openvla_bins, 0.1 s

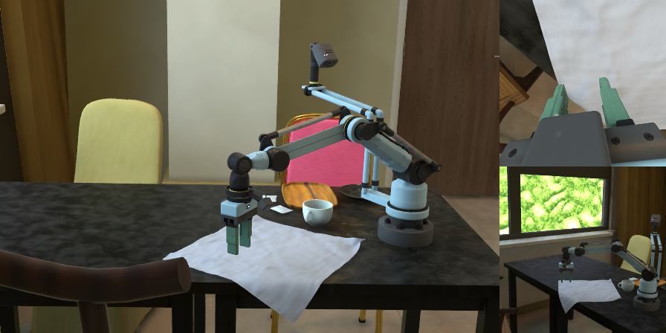R -27 198 1649, -1 96 27, 52 -23 82, 46. Camera 717, 2 -96 -27

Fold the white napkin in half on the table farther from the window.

127 128 128 128 128 128 126
